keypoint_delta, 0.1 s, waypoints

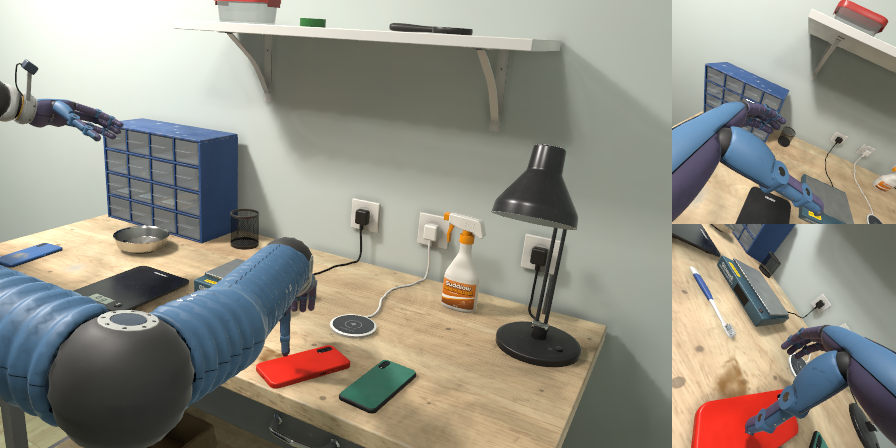R -56 548 1058, 4 98 21, 11 -22 97, 115, tips 16 -23 140, 23 107 142, 6 107 142, -11 108 138. L -490 241 1337, 91 42 3, 4 0 -100, 116, tips 15 27 139, 23 -111 142, 6 -111 142, -11 -111 137. Camera 611, 2 30 95, 100 -5 0

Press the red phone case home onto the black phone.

R511508504530505511409492503t500499500i500500500m500499500r500500500 L500500500500500500500500500
